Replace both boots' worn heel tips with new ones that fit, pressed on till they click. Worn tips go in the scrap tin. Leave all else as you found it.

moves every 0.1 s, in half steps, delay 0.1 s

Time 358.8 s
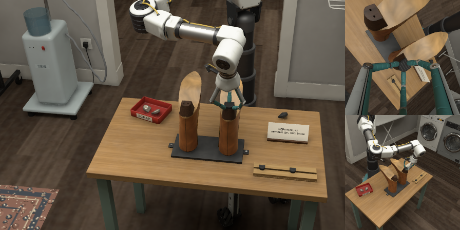C535 R536742605508592538593480530025t500483697i518511700m485512697e465668643

hold
hold
R499494506t500516495i478487491m521487492
R499496506t500501500i501500500m501500500
Rt500499500m500501500
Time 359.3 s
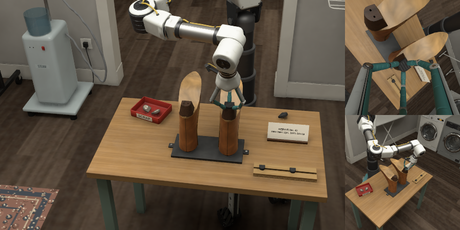C535 R536742605508592538593480530026t500482697i518511700m484512698e465667643

R501500504t500499500i502501500m500500499
Rt500498500i503501500m500500499
Rt500498500i503502500m499500500
Rt500489501i509505500m492503501
Rt500489501i508504500m489504502
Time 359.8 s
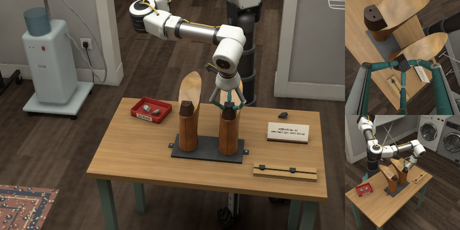C535 R536742606508592538593480530034t500479698i521513700m481514698e465667643

Rt500492501m492502501
Rt500497501
R502494502m500499500
R501474504
R505452507500502502500
